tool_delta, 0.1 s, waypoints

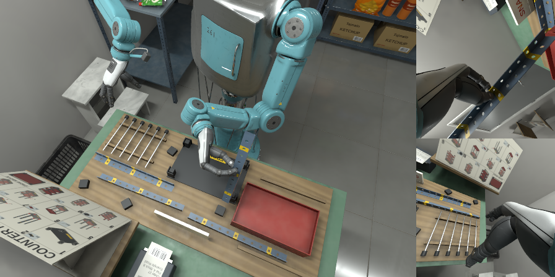R -303 688 589, 10 100 -1, -77 7 -64, 96, tips 15 -12 123, 21 106 124, 4 106 125. L 65 648 280, 86 2 -51, 51 2 86, 0, tips 17 -41 124, 23 -54 126, 4 -51 125. Base. Camera 1785, -1 86 51, 100 1 0

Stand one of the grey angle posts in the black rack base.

R500500500 L526503501498498502500t503477490i498512495m501510494
